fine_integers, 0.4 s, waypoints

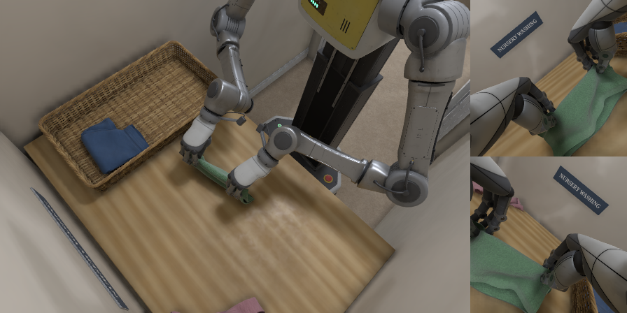R 563 -8 79, 20 5 -98, 94 26 21, 3, tips 17 39 134, 25 57 136, 7 59 137, -11 51 132. L 518 144 79, 20 0 -98, -98 1 -20, 2, tips 17 -40 134, 25 -60 136, 6 -57 136, -11 -52 132. Base. Camera 809 440 1089, -31 -34 -89, -80 60 6
56269,-790,7949,18190,23877,2422,286,1662,3898,13439,2489,5748,13641,686,5860,13720,-1141,5139,13163,51759,14378,7913,-21043,21205,-2175,220,1680,-3995,13409,2510,-5996,13615,613,-5673,13565,-1104,-5156,13152,0,0,0

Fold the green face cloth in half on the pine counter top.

57412,-737,6688,17747,23302,3549,0,1866,5797,12786,2219,4434,13120,622,5104,13328,-1141,5193,13150,52881,14555,6761,-20484,20616,-3283,0,1838,-5826,12784,2267,-4740,13115,579,-5120,13316,-1105,-5172,13146,0,-5,-2
